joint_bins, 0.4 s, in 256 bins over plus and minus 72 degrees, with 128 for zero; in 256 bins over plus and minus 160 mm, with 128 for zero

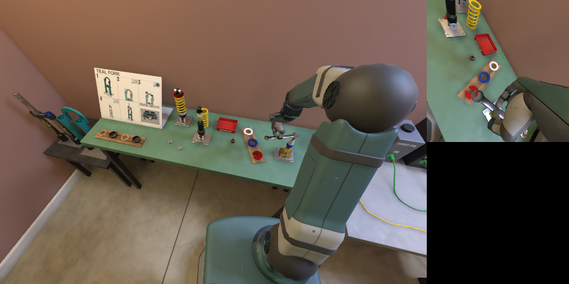R joints 12 22 111 35 -20, 509 -93 185, -42 -12 -90, 90 9 -43, 2, tips 18 33 108, 19 55 108, 7 45 63. Torso joints 655. Base. Camera 13 176 798, 60 3 -80, 4 -100 0

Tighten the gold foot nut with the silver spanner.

128 129 127 129 131 1 128 128 128 128 128 128 128 128 128 128 128 128 128
